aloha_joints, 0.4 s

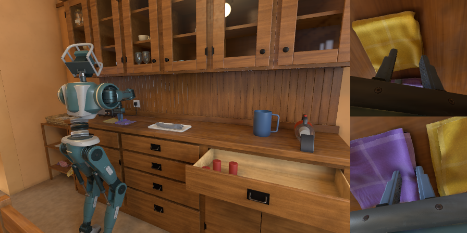R joints 88 -15 -103 55 -88 77 -106, 476 142 212, 7 0 -100, 4 100 0, 26. L joints 84 47 -83 85 86 -92 -76, 527 270 276, 1 -1 -100, 91 -40 1, 40. Torso joints 443. Base. Camera -829 -1259 599, 84 50 -20, 51 -86 -3
[1.472, 0.812, -1.451, 1.481, 1.500, -1.602, -1.324, 0.36, 1.535, -0.269, -1.802, 0.967, -1.544, 1.348, -1.853, 0.24, 0.443, 0.000, 0.000, 0.000]

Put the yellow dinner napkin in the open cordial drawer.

[1.463, 0.845, -1.438, 1.511, 1.496, -1.607, -1.139, 0.36, 1.528, -0.277, -1.795, 0.935, -1.530, 1.358, -1.880, 0.24, 0.443, 0.000, 0.000, 0.000]
